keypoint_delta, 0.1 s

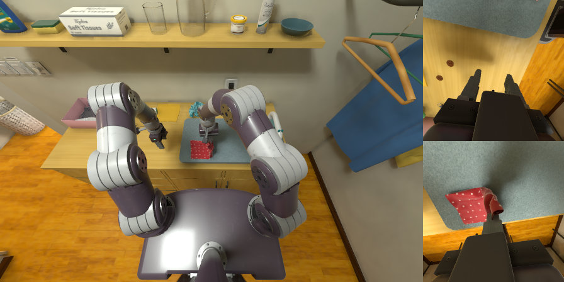R -7 661 429, 6 100 1, 100 -6 4, 2. L -282 692 433, 1 100 0, -1 0 -100, 54. Base. Head 0 57. Camera 1678, 0 84 54, 100 0 0

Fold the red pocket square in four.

R522497501495498499486500499 L500500500500500500500500500
